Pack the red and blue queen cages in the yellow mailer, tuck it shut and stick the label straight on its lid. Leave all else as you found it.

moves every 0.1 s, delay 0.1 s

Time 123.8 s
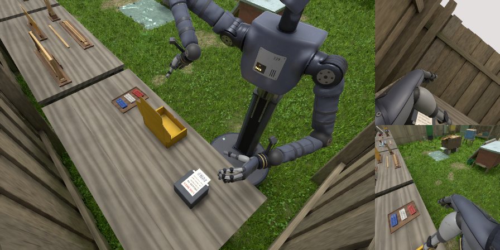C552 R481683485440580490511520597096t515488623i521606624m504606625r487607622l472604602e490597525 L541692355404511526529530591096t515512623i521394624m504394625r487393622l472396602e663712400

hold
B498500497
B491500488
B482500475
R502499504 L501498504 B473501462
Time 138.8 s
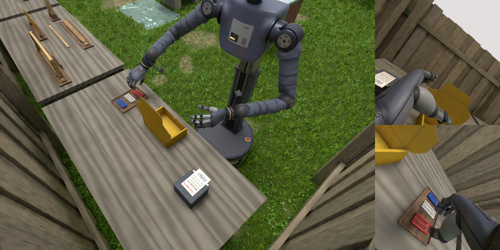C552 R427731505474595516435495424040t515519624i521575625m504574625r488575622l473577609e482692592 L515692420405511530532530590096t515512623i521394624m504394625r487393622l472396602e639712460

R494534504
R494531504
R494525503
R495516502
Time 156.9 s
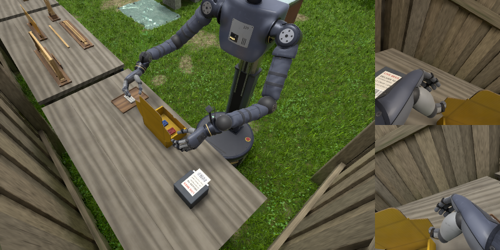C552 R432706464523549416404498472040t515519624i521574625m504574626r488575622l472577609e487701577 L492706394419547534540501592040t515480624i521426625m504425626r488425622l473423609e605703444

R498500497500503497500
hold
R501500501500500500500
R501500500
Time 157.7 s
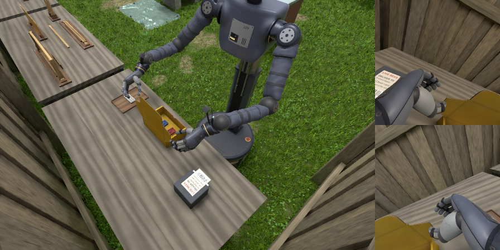C552 R431706463522548415403500475040t515519624i521574625m504574626r488575622l472577609e488702575 L491707394420549534540500592040t515480624i521426625m504425626r488425622l473423609e609699438

Le515482477
Le513481478
Le511480479
Le509479481
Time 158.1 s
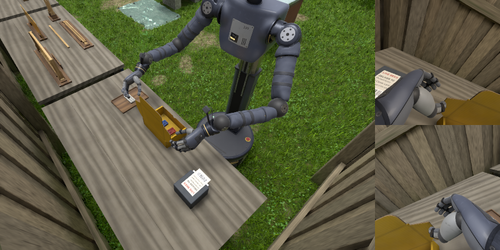C552 R431706463522548415403500475040t515519624i521574625m504574626r488575622l472577609e488702575 L491707394420549534539500592040t515480624i521426625m504425626r488425622l473423609e614691428

Le507478482
Le506479484
Le503485489
hold
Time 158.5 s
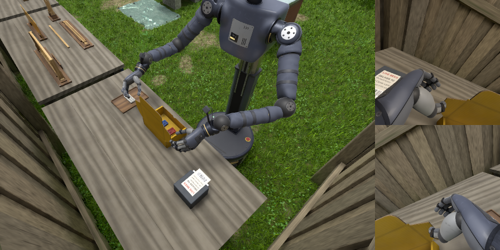C552 R431706463522548415403500475040t515519624i521574625m504574626r488575622l472577609e488702575 L491706394420548534539500592040t515480624i521426625m504425626r488425622l473423609e617683421

hold
hold
Re497497503
Re489489510
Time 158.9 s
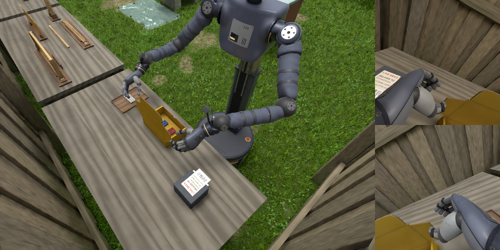C552 R432706463522548415403500475040t515519624i521574625m504574626r488575622l472577609e488702576 L491706394420549535540500592040t515480624i521426625m504425626r488425622l473423609e617683421

Re482482515
Re480479515
Re481479513
Re484480510
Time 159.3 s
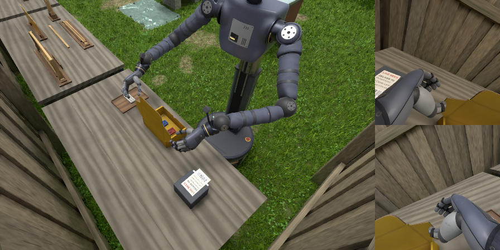C552 R431706463522548415403500475040t515519624i521574625m504574626r488575622l472577609e480693582 L491707394420549535540500592040t515480624i521426625m504425626r488425622l473423609e617683421

hold
hold
R501500499t500501500i500499500m500498499r500499500 L500501501m500501500r500501500
R503502496t500505500i500495500m500494499r500495500l500496500 L498502504t500495501i500505500m500506500r500505500l500505500
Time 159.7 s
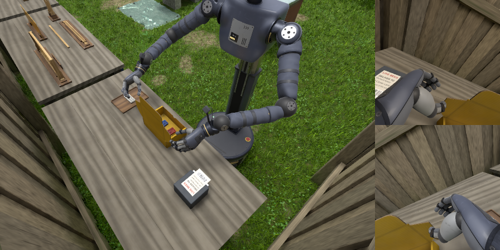C552 R432706463522548415403500475040t515519624i521574625m504574625r488575622l472577609e478691583 L491707394420549535540500592040t515480624i521426625m504426626r488425622l473423609e616683421

R506505492m500495500 L494503508500499500500r500505500
R508507488t500504500i500495500m500496500r500494500l500496500 L491505512t500496500i500505500m500506500r500505500l500505500
R509508486t500504500i500495500m500496500r500494500l501495500 L489507513500499500500t500495500i500505500m500506500r500505500l500505500
R508507486i500495500m500495500r500494500l501495500 L489506511t500495500i500505500m500506500r500505500l500505500
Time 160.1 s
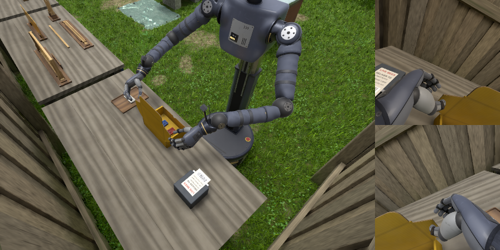C552 R435709458523548415403500474028t515524624i521568625m504568625r488567622l472572609e480694578 L487709398419549534539500592027t515475624i521432625m504433626r488432622l472429609e613687425

R507506489t500504500i500495500m500495500r500494500l500495500e501504491 L491506508i500505500m500506500r500505500l500505500
R504503493t500504500i500495500m500495500r500494500l500495500e499501495 L494503504t500495500i500505500m500506500r500505500l500505500
R502501497t500504500i500495500m500495500r500494500l500495500e500501497 L497502503t500495500i500505500m500506500r500505500l500505500
Rt500504500i500495500m500495500r500494500l500494500e501500499 L499500501t500495500i500505500m500506500r500505500l500505500
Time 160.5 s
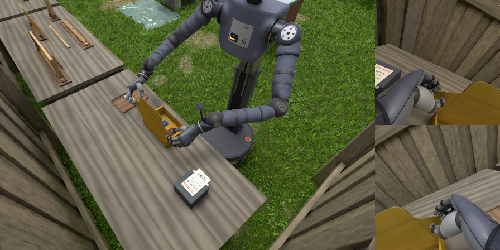C552 R437710454522548415403500475017t515529624i521561626m504561625r488560622l473565609e480696576 L484710401419549533538500592014t515469625i521438625m504441626r488438622l472436609e611689427

Rt500504500i500494500m500495500r500494500l500494500 Lt500495500i500505500m500506500r500505500l500505500
Rt500504500i500494500m500495500r500499500l500494500 L501500501500499500500t499495500i500505500m500506500r500505500l500505500
R502501501t500504500i500494500m500495500l500494500 L501500502500498500500t499495500i500505500m500505499r500505500l500505500
R507501503500504500500t500504500i500494500m500495500l500494500 L504500506500495500500t500500499i500506500m500501499r500505500l500505500
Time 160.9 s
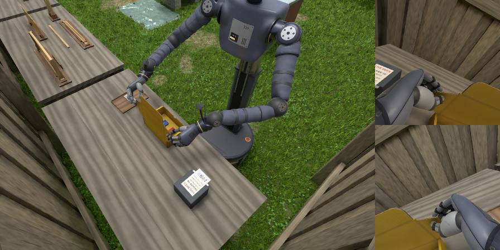C552 R437711455522548415403500475006t515533624i521554626m504555625r487557622l472558610e481696576 L484710401419549532537500593004t515464625i521444626m504446627r488444622l472442609e611690428

R512500505500509500500t500505500m500495500l500495500 L506501511500492500500t500497499i500503500m500503499r500507500l500507500
R516500506500512500500t500501500i500498499m500499499r500499499l500495500 L508501515500489500500t500492498i500502499m500504498r500501499l500507500
R518500505500513500500t501504498i499497498m500498498r500497499l500495500 L507501518501487500500t500489497i500501498m500505498r500502499
R519501502500513500500t502509497i499495498m500497498 L504501520501486500500i500501499r501503499e495525533
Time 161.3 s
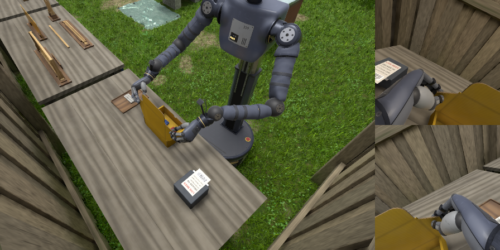C552 R442711457509549413400500490002t514534625i521550625m504553625r487558622l472551610e494706574 L488711406415549519522500598001t515463625i521448625m504445627r487445622l472450609e611701439

R520501500500514500500t503513496 L502501520500486500500t501490497i500503499m501507497r501504499
R521502497500514500500t503511497 L499502521500487500500t501490497m501508497r501504498
R521502494500514500500i500496498 L497502522501487501500t501490497i499505498r501504498e486515529
R521503492500513500500i500495498r500499500e532512477 L495503521501487501500i499506498r500501499e486509521
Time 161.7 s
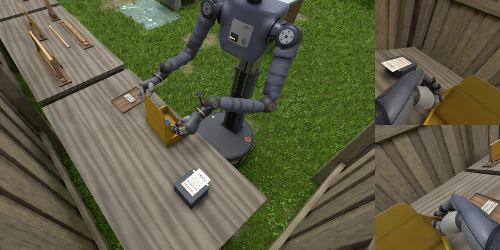C552 R449711458490549413401500511000t514538624i521550625m504553625r487555621l472549610e511715565 L489711413413549501501500600000t516461624i521446625m504448626r488449621l472450609e607709452

R520504490501513500500e523506480 L493503520501487500500m500504498e484504516
R518504488501513499500e517503479 L491503519501487499500e481501514
R516504486500512499500e512502480 L490504519500489500500e479502516
R512504488500507500500e504500486 L490504515500493500500
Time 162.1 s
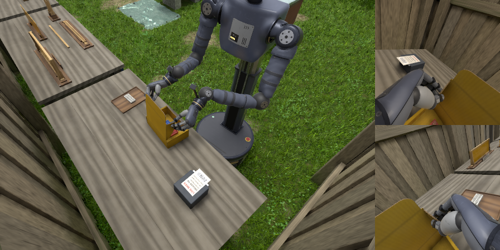C552 R455712456472550418405500532000t517537624i521553626m504551624r487554621l472549610e519717558 L487712418415549483480501598004t518463625i521442627m504446627r488449621l472450609e600710458

R508503490500502500500e498499494 Lt497489496
Rt499509497r500499500e497499497 L494504506
hold
Lt495489496m501506497
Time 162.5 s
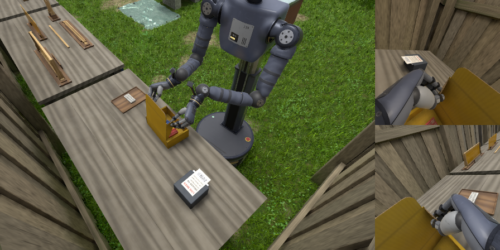C552 R456712455469549419406499535001t517537624i521554627m504552625r487554621l472549610e518717556 L487712420415549479477501597005t518463625i521440627m503445627r488449621l472450609e598710460

Rt498508497r500499500
R505503492500498499500
R507503492500499499500e498499498 L495503503
R509503492500500499500e497499498 L496503502501505500500
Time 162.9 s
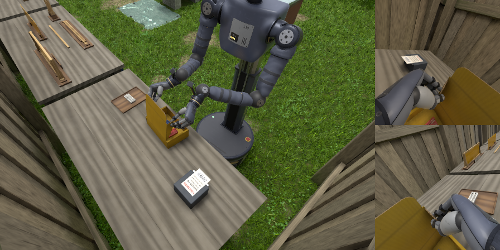C552 R456712455468549419407500536001t517537624i522555627m504552625r487553621l472549610e518717556 L487712420416549479477501597006t517463625i521439627m504445627r488449621l472450609e598710460

R512503492500501499500e499500495 L496503500501507500500
R515503491500502499500t497508497i499490496r500499500e501500494 L497503500501508500500
R512502492500501500500e498499495 L497502501501507500500
Re495498498 Lt495489497i500514495m500506498
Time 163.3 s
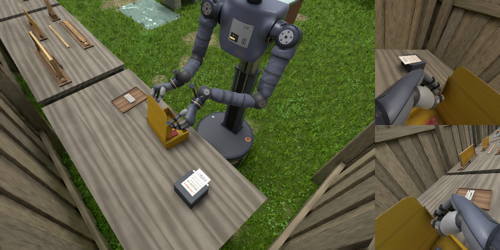C552 R460712454463549421409500542002t517536624i521555627m504552625r487552621l472549610e518717555 L487712418414549485483501598007t516463625i521438628m504445627r488449621l472450609e601710458

R505502493500498499500
hold
Lt500486495i499515496m501507497
Rt497508498r500499500
R505502495 L496502504
